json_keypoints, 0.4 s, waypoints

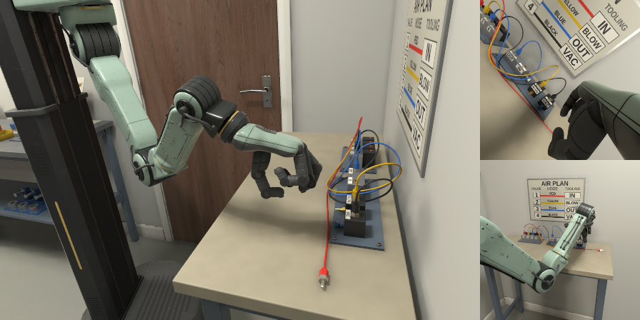R 613 -408 102, 20 -21 -96, 98 -4 22, 14, tips 22 33 129, 23 80 131, 8 52 89, -14 48 80. Camera 574 -934 411, -10 91 -39, 99 7 -9
{"arm": {"points": [589.0, -382.1, 216.9, 596.8, -406.9, 98.5, 630.1, -408.4, 105.9], "thumb": [22.0, 32.8, 128.8], "index": [23.0, 79.7, 130.6], "middle": [8.1, 52.3, 89.2], "ring": [-13.7, 48.4, 79.6]}}

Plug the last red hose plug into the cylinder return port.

{"arm": {"points": [614.6, -551.8, 168.8, 611.8, -541.0, 48.0, 645.2, -549.7, 51.5], "thumb": [22.0, 32.7, 128.8], "index": [23.9, 79.9, 130.6], "middle": [8.1, 52.4, 89.4], "ring": [-13.8, 48.4, 79.7]}}
